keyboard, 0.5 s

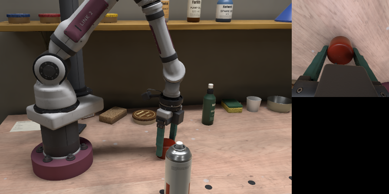R 64 423 715, -6 100 4, -59 0 -80, 61. Camera 448, 0 34 94, 100 -1 0

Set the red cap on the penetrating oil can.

> d1 r34 s2 x5
